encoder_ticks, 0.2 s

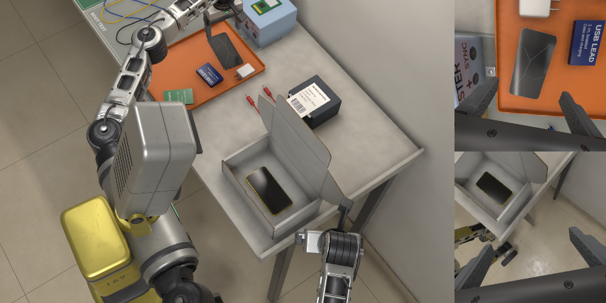R joints 108 70 -77 117 112 -88 -5, 388 -226 249, 22 36 -91, 84 -54 0, 110. L joints 92 50 -87 34 87 -94 -108, 525 537 97, 0 0 -100, -100 3 0, 90. Torso joints 387. Base. Camera -2 -502 1450, 22 42 -88, 88 -47 0
3272,2845,1167,3379,3328,1050,1986,110,3092,2621,1061,2439,3034,981,821,90,387,0,0,2048

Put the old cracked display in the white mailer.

3272,2845,1167,3379,3327,1050,1986,110,3042,2634,1072,2479,3040,1022,842,90,387,0,0,2048
